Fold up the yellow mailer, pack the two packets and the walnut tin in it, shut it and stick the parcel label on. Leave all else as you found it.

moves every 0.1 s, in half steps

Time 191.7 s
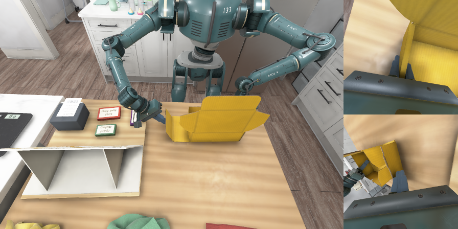C551 R490649364566575501425566499000e427597433 L574660363501590456400500497009e639577402

R535472494496504499500
R532458497492508499520
R536458498490508500500
R546468498490508500517
R552478497489510504500
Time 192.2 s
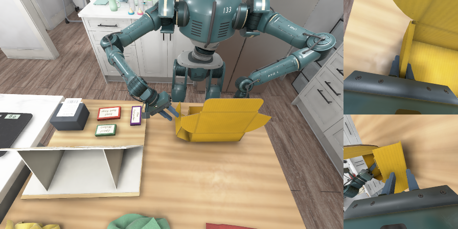C551 R499640364566575492425566499029e426595433 L574660363501590456400500498009e639577402

R552488497489510508518e506486487
R553496499492506512500e512484478
R551504500494502515516
R546514498499500518500
R538518498501500518500
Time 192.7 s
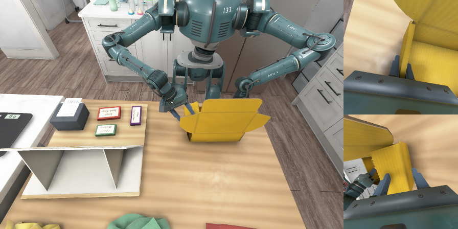C551 R514639364555582484417556498058e430591426 L574660363501590456400500498009e639577402

R522514498500500512500
hold
hold
R498504498500500500500
R502508498
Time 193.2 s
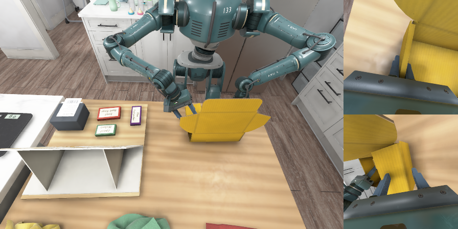C551 R516640364552584483415553499058e433591424 L574660363501590456400500498009e639577402

R517520491494502501500
R532530484487506504494
R528530483483508517500
R516526487481510530488
R506522487477510534500
